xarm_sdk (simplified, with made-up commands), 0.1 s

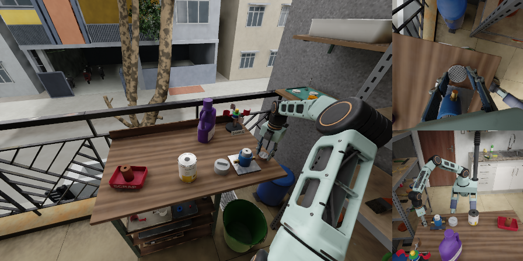R 573 -273 44, 0 1 -100, -78 -62 -1, 51. Base. Camera 7 130 642, 80 -5 -60, -6 -100 0
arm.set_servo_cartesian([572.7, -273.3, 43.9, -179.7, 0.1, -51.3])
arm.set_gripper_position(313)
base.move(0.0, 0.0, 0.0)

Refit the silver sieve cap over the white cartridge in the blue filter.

arm.set_servo_cartesian([570.4, -262.1, 87.9, -179.7, 0.1, -45.3])
arm.set_gripper_position(293)
base.move(-0.1, -0.1, 0.0)
